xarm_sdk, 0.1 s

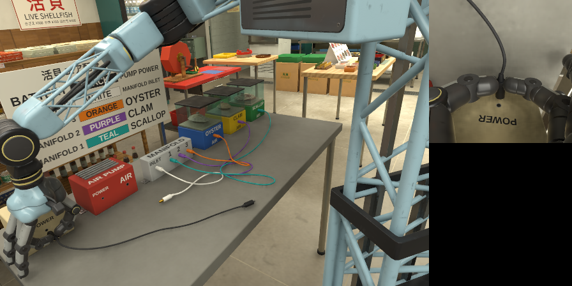R 290 712 41, 10 2 -99, -61 79 -5, 5, tips 0 -15 157, 30 92 177, 0 14 160, -30 93 177. Base. Camera -368 440 517, 89 -22 -41, -28 -96 -8
arm.set_servo_cartesian([290.4, 711.8, 41.4, -177.2, 5.1, -142.2])
arm.set_gripper_position(28)
arm.move_thumb(0.0, -14.8, 157.1)
arm.move_index(30.3, 92.4, 177.2)
arm.move_middle(0.0, 13.6, 160.2)
arm.move_ring(-30.3, 92.6, 177.2)
base.move(0.0, 0.0, 0.0)

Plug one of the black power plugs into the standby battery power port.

arm.set_servo_cartesian([295.2, 714.3, 40.5, -177.5, 7.1, -142.0])
arm.set_gripper_position(0)
arm.move_thumb(0.0, -5.6, 151.0)
arm.move_index(30.3, 92.9, 176.9)
arm.move_middle(0.0, -0.5, 152.1)
arm.move_ring(-30.3, 92.9, 177.1)
base.move(0.1, 0.0, 0.0)
